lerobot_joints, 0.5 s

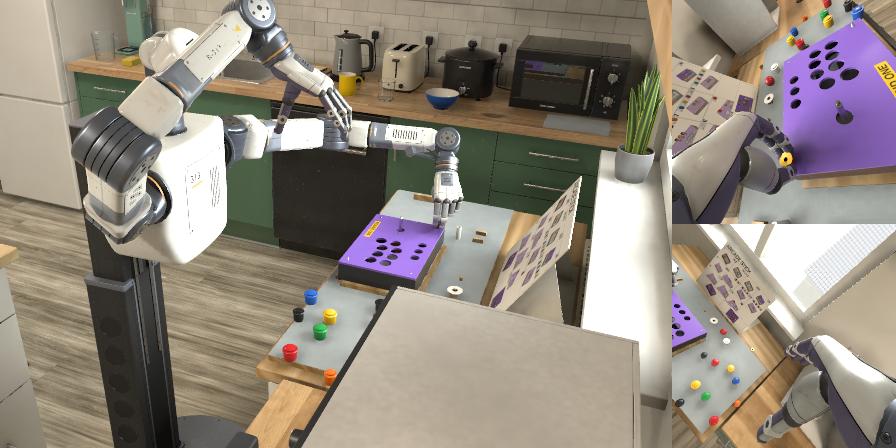R joints 143 40 -86 100 110 -94 51, 419 -120 519, 0 0 -100, 97 26 0, 96, tips 15 -12 123, 21 106 124, 4 106 125, -13 107 122, -28 104 102. L joints 75 58 -72 52 118 -85 -82, 589 448 96, -2 -2 -100, -27 96 -2, 12, tips 16 -33 124, 23 -61 125, 6 -61 125, -10 -43 55, -22 -42 51. Torso joints 702. Camera 795 -1181 897, -26 85 -45, 95 30 2
{"right_j1.pos": 142.8, "right_j2.pos": 39.9, "right_j3.pos": -86.1, "right_j4.pos": 100.1, "right_j5.pos": 109.7, "right_j6.pos": -94.2, "right_j7.pos": 50.9, "right_grip.pos": 100, "right_thumb_x.pos": 15.0, "right_thumb_y.pos": -12.0, "right_thumb_z.pos": 123.1, "right_index_x.pos": 21.1, "right_index_y.pos": 105.6, "right_index_z.pos": 124.2, "right_middle_x.pos": 4.0, "right_middle_y.pos": 106.3, "right_middle_z.pos": 125.3, "right_ring_x.pos": -12.5, "right_ring_y.pos": 106.7, "right_ring_z.pos": 121.6, "right_little_x.pos": -28.1, "right_little_y.pos": 104.4, "right_little_z.pos": 102.2, "left_j1.pos": 74.9, "left_j2.pos": 57.6, "left_j3.pos": -71.9, "left_j4.pos": 52.5, "left_j5.pos": 118.2, "left_j6.pos": -84.6, "left_j7.pos": -82.1, "left_grip.pos": 13, "left_thumb_x.pos": 15.6, "left_thumb_y.pos": -33.5, "left_thumb_z.pos": 124.0, "left_index_x.pos": 23.2, "left_index_y.pos": -61.0, "left_index_z.pos": 124.8, "left_middle_x.pos": 5.8, "left_middle_y.pos": -60.7, "left_middle_z.pos": 124.8, "left_ring_x.pos": -9.7, "left_ring_y.pos": -42.8, "left_ring_z.pos": 55.5, "left_little_x.pos": -22.0, "left_little_y.pos": -41.7, "left_little_z.pos": 50.8, "t1.pos": 701.8}

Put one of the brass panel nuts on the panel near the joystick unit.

{"right_j1.pos": 142.8, "right_j2.pos": 40.0, "right_j3.pos": -86.1, "right_j4.pos": 100.2, "right_j5.pos": 109.7, "right_j6.pos": -94.2, "right_j7.pos": 50.9, "right_grip.pos": 100, "right_thumb_x.pos": 14.9, "right_thumb_y.pos": -12.0, "right_thumb_z.pos": 123.1, "right_index_x.pos": 21.1, "right_index_y.pos": 105.6, "right_index_z.pos": 124.3, "right_middle_x.pos": 3.9, "right_middle_y.pos": 106.3, "right_middle_z.pos": 125.3, "right_ring_x.pos": -12.6, "right_ring_y.pos": 106.7, "right_ring_z.pos": 121.6, "right_little_x.pos": -28.1, "right_little_y.pos": 104.3, "right_little_z.pos": 102.2, "left_j1.pos": 74.9, "left_j2.pos": 57.6, "left_j3.pos": -72.0, "left_j4.pos": 52.6, "left_j5.pos": 118.1, "left_j6.pos": -84.5, "left_j7.pos": -81.9, "left_grip.pos": 31, "left_thumb_x.pos": 14.8, "left_thumb_y.pos": -24.4, "left_thumb_z.pos": 124.2, "left_index_x.pos": 23.4, "left_index_y.pos": -71.5, "left_index_z.pos": 124.9, "left_middle_x.pos": 5.7, "left_middle_y.pos": -69.8, "left_middle_z.pos": 124.8, "left_ring_x.pos": -9.7, "left_ring_y.pos": -40.8, "left_ring_z.pos": 61.5, "left_little_x.pos": -21.0, "left_little_y.pos": -38.7, "left_little_z.pos": 53.8, "t1.pos": 701.7}
